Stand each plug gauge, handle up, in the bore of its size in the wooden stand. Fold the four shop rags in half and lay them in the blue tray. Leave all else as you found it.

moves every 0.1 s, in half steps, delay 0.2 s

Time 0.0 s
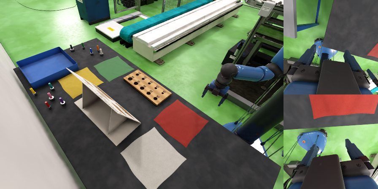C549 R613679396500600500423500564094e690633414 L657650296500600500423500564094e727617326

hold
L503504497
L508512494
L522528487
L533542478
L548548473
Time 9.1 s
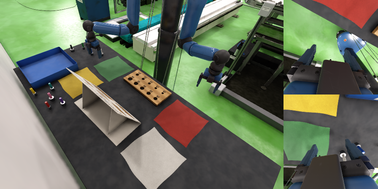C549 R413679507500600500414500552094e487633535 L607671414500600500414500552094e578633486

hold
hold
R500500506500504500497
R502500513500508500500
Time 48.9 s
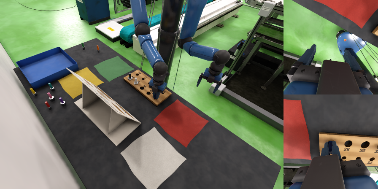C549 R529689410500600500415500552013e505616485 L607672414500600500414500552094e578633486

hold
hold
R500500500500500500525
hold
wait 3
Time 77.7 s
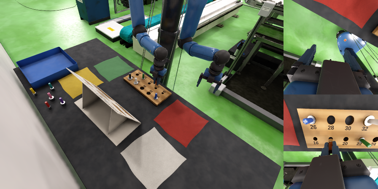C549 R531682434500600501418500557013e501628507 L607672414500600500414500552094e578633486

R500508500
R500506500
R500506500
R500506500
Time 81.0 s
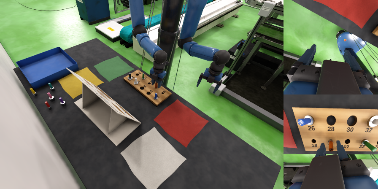C549 R531685434500600501418500557038e501628507 L607672414500600500414500552094e578633486

hold
hold
R500500500
hold
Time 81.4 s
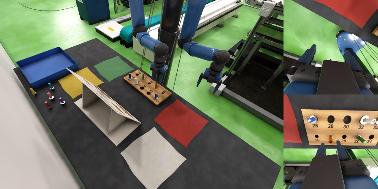C549 R531675434500600501418500557038e501627506 L607672414500600500414500552094e578633486

B500498502
B498491510
R499500502 B495481523
B493470536
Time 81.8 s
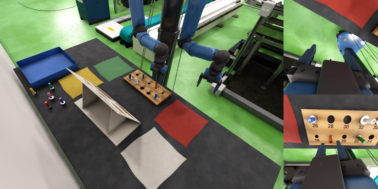C549 R532675434500600501418499557038e501627506 L607672415500600500414500551094e578633486

B492462546
B491456552
B490453555
B491453556
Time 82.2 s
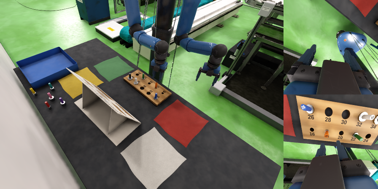C549 R532675443500600501411499546038e494627510 L610672433500600500409500541094e573633498

B492457552
B493464544
B494472534
B496483522
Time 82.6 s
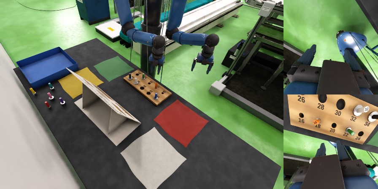C549 R529675455500600501405500531038e481627516 L607671458500600500403500525094e561633517

B498494509
hold
hold
hold
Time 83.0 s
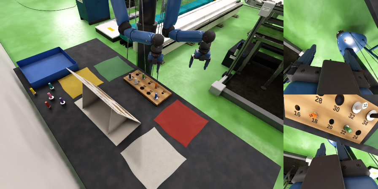C549 R528675459500600501403500526038e476627517 L606671466500600500402500520094e555633524

hold
hold
hold
hold
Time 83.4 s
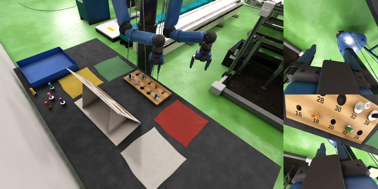C549 R529675459500600501403499526038e476627517 L607672466500600500402500520094e556633524

hold
R501500498
R489498500
R473496503497500501500
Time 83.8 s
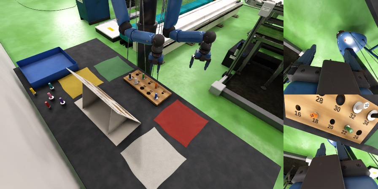C549 R529675459500600501403500526038e476627517 L607672466500600500402500520094e556633524

R452494504495502502500
R431492503493504502500
R414490503491502501500
R403488504490502503500
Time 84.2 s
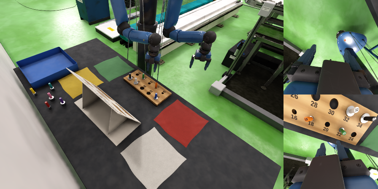C549 R521674459499600498404499527038e472629519 L607672466500600500402500520094e556633524

R401488505490504505500
R398488506490504505500
R400488507490504505500
R399488509490504505500
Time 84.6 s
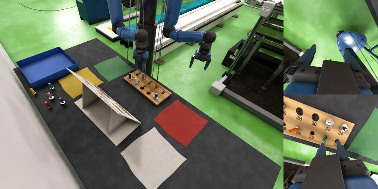C549 R503672460498600492404500529038e462632530 L607672466500600500402500520094e556633524

R399488509490506505500
R400486511492508506500
R400486513492508506500
R402486514490508505500
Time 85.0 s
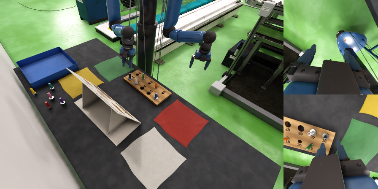C549 R480669461495599484405500532038e454633542 L607672466500600500402500520094e556633524

R401486516490508505500
R401486516492510506500
R400486517492510506500
R401486516491510507500
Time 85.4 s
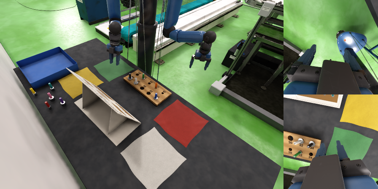C549 R455666465491597477408500539038e453632553 L607672466500600500402500520094e556633524

R400486513491510507500
R401486509492510506500
R404486502492510506500
R405488493492510506500
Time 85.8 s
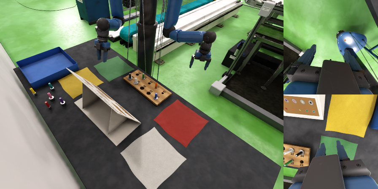C549 R433662468485595472411500545038e458631559 L607672466500600500402500520094e556633524

R404490483494508504500
R406490471496506505500
R408492461496506505500
R412492454497506503500
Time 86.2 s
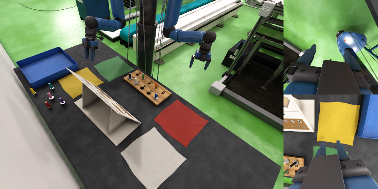C549 R413660466481593468414500551038e461632552 L607672466500600500402500520094e556633524

R413492447497506503500
R413492446497506503500
R413492446497506503500
R416492444497506503500
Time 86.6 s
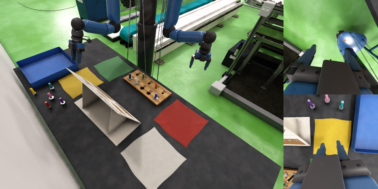C549 R393658456478592466416500555038e453633537 L607672466500600500402500520094e556633524

R416492444497506501500
R414492444497506501500
R416492444497506503500
R418492445497506503500
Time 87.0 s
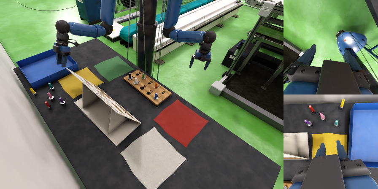C549 R374657443475591466419500558038e440630523 L607672466500600500402500520094e556633524

R425492450497504503500
R435492456497504503500
R456494469
R474496482
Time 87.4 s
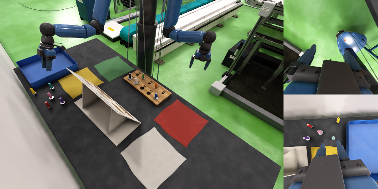C549 R357655432473590465421500561038e427623510 L607672466500600500402500520094e556633524

R488498492
hold
hold
hold
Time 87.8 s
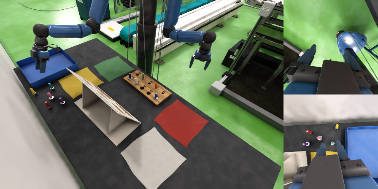C549 R351655428472589465421500562038e422620506 L607672466500600500402500520094e556633524

R500508500e502510501 L500508500e500508500
R500524500e500524500 L500524500e500524500
R500540500e502538501 L500538500e500536500
R500548500e502542501 L500548500e499540502
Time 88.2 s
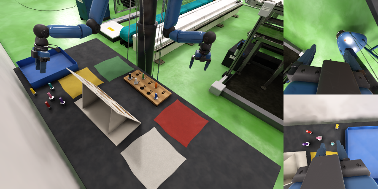C549 R351656428472589465421500562038e422620506 L607673466500600500402500520094e556633524

R500548500e502542501 L500550500e497540501
R500544500e502542501 L500544500e499540502
R500540500e502542501 L500540500e500540500
R500538500e500540500 L500538500e500540500
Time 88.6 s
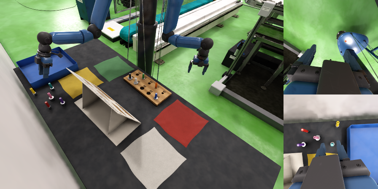C549 R351666428472589465421500562038e422629506 L607683466500600500402500520094e555642524

R500536500e500540500 L500538500e500540500
R500532500e500540500 L500532500e501540498
R500520500e498534499 L500520500e503534499
hold
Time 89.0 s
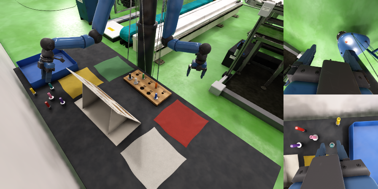C549 R351676428472589465421500562038e422638506 L607693466500600500402500520094e555651524

hold
hold
hold
hold
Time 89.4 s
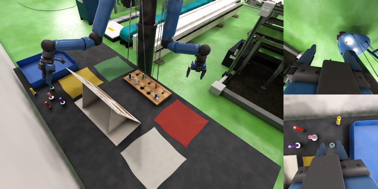C549 R351677428472589465421500562038e422642506 L607694466500600500402500520094e556655524

R500510500
R502522501
R502532501500502500500
R502540501
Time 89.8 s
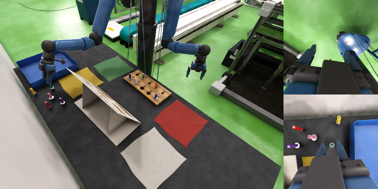C549 R351679428472589465421500562038e422642506 L607694466500600500402500520094e556655524

R501540503
R499534502
R500524500
R500514500
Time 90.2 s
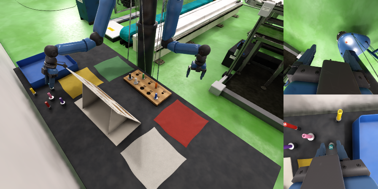C549 R352686428471589465422500563038e423643507 L607694466500600500402500520094e556655524

hold
R500500500
R500500500498500499462
hold
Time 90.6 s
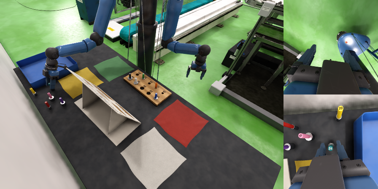C549 R352690428471589465422500563038e423643507 L607694466500600500402500520094e556655524

hold
hold
hold
hold
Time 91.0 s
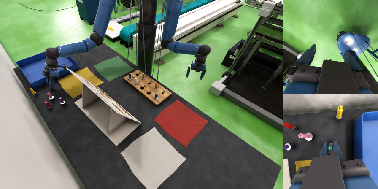C549 R352690428472589464422500563016e423643507 L607694466500600500402500520094e556655524

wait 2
R502492501
R502478501
R502456501
R509440505
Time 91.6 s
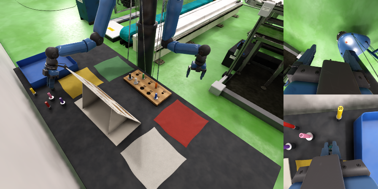C549 R352689429472589464422500563013e423643507 L607694466500600500402500520094e556655524

R526442516500496500500
R547454530500494500500
R564472540502494501500
R575484546502492501500
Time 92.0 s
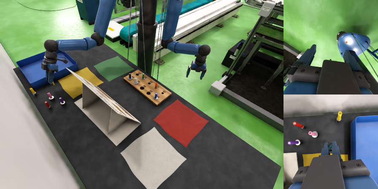C549 R354678430472589464421500562013e424644508 L607694466500600500402500520094e556655524

R580488550500490500500
R584488551501490498500
R584490551501492498500
R582490551500492500500
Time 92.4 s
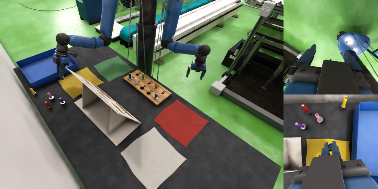C549 R372673441474589462417500556013e435650518 L607694466500600500402500520094e556655524

R582490549500490500500
R583490547501490498500
R586492539501490498500
R589494530500488500500
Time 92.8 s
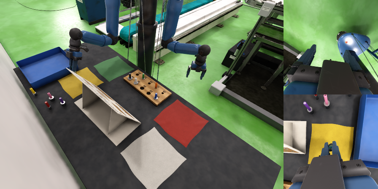C549 R390671452477589461414500551013e447655530 L607694466500600500402500520094e556655524

R595496519500488500500
R598496512501488498500
R597498507501486498500
R596498505501486498500
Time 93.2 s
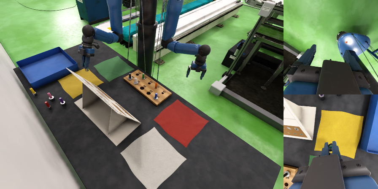C549 R411669458480589459410499543013e456655542 L607694466500600500402500520094e556655524

R599498503500486500500
R599498503500486500500
R600496506499486497500
R598496505499486497500
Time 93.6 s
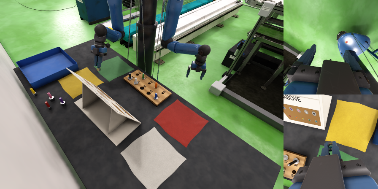C549 R432669460484589458406499534013e458655552 L607694466500600500402500520094e556655524

R598498505501486498500
R598500505501486498500
R597500507501488498500
R598500510501488498500
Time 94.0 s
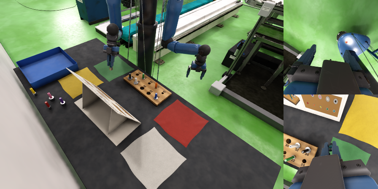C549 R454668461488589456403499524013e454654556 L607694466500600500402500520094e556655524

R598500512500488500500
R597502514500490500500
R598502512501490498500
R593502512501490498500
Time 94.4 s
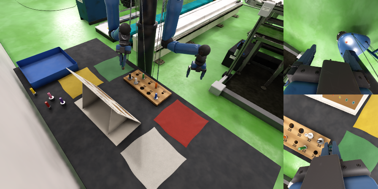C549 R472668463491589456401499517013e449654553 L607694466500600500402500520094e556655524

R580500509501492498500
R563500508501494498500
R543502505501494498500
R525506502
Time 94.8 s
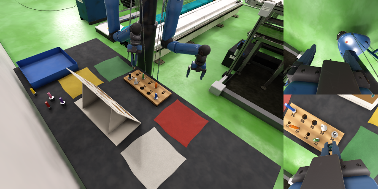C549 R493668466495589455401499510013e450655545 L607694466500600500402500520094e556655524

R512526502
R504548501
R499550502
R499540502
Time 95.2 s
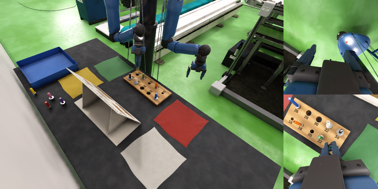C549 R498672467496589455400500508013e451655544 L607694466500600500402500520094e556655524

R500524500
hold
hold
hold
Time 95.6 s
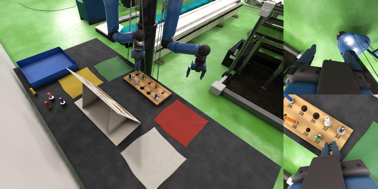C549 R498680467496589455400500508013e448655547 L607694466500600500402500520094e556655524

R499500502
R500506500
R500510500
R500510500
R500510500
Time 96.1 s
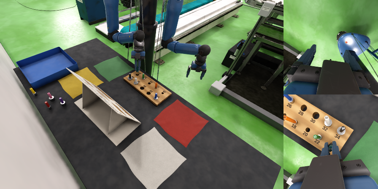C549 R498681467496589455400500508013e448655547 L607694466500600500402500520094e556655524

R500508500
R499506502
R499506502
R500506500
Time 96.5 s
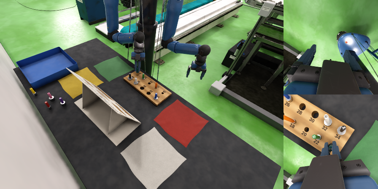C549 R498683467496589455400500508013e447655548 L607694466500600500402500520094e556655524

R500508500
R500510500
R500510500
R500508500
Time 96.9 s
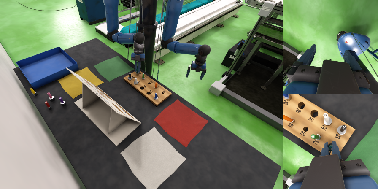C549 R498685467496589455400500508013e447655548 L607694466500600500402500520094e556655524

R502508501
R501506503
R499504502
R500506500
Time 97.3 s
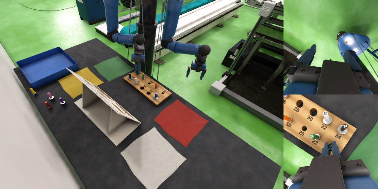C549 R498687467496589455400500508013e447655548 L607694466500600500402500520094e556655524

R500506500
R500498500
hold
hold
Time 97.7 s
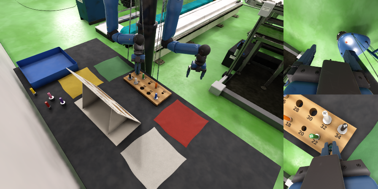C549 R498687467496589455400500508013e446655549 L607694466500600500402500520094e556655524

hold
hold
hold
R500500500500500500525
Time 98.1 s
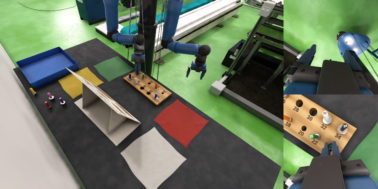C549 R498687467496589455400500508013e446655549 L607694466500600500402500520094e556655524

hold
hold
hold
hold
hold
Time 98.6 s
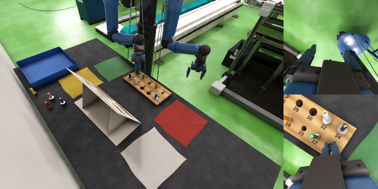C549 R498687467496589455400500508020e446655549 L607694466500600500402500520094e556655524

hold
hold
R500494500
R500480500
R500462500
